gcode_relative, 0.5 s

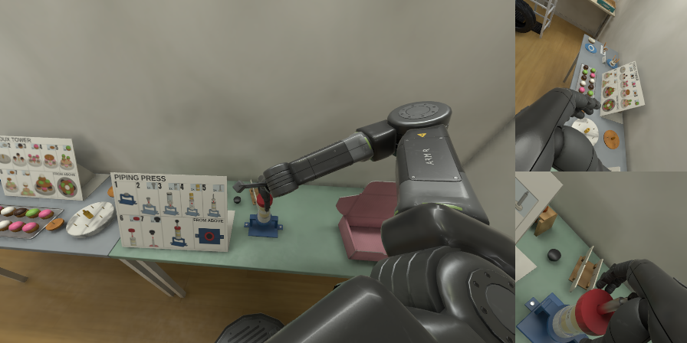R 402 -248 190, -1 0 -100, 94 -33 -1, 68, tips 15 5 124, 24 88 125, 7 89 125, -10 40 66, -22 39 59. L 495 301 541, 83 -37 -43, -29 -93 23, 96, tips 15 12 123, 21 -106 124, 4 -106 125, -13 -107 122, -28 -104 102. Base. Head -28 42. Camera 66 -39 680, 66 -35 -67, -47 -88 0

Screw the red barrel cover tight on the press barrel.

T1 G91 G1 X-1.3 Y-0.7 Z0.2 A0.4 B0.3 C43.4 S68.3
T2 G91 G1 X-1.2 Y-0.8 Z0.6
